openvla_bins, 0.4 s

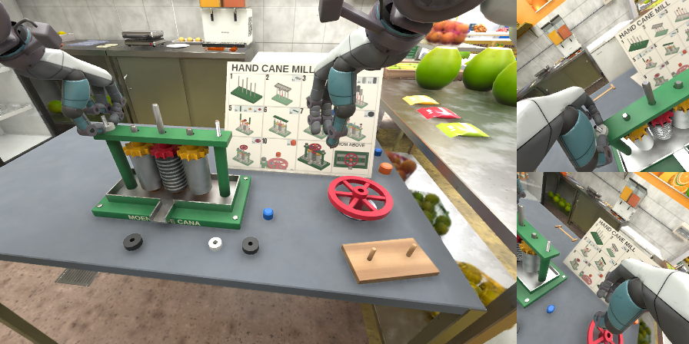R 125 -75 409, 0 81 59, -13 -58 80, 29, tips 21 34 153, 34 82 154, 9 83 154. L -323 -93 487, 0 80 60, -11 59 -80, 10, tips 24 -36 133, 27 -78 135, 9 -55 82. Base. Head 7 36. Camera 396, 0 -81 -59

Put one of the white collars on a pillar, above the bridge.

128 128 128 128 128 128 62 128 128 128 128 128 128 128 128 128 128 129 129 128 128 128 15 128 129 128 128 127 128 128 128 128 128 128 128 128 128
